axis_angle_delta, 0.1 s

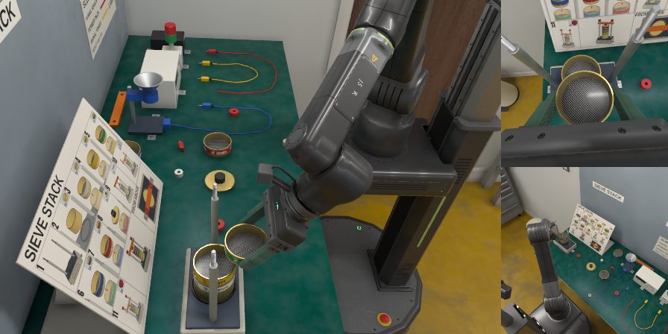R 438 434 982, 61 1 -79, 2 -100 0, 78. Base. Camera 485 902 1602, -7 -73 -68, -100 3 6

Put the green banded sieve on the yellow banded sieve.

position: 4.0 0.7 -0.5; rotation: 0.57 -0.59 -0.58 0.5; gripper: 6.8
base: 0.0 0.0 0.0
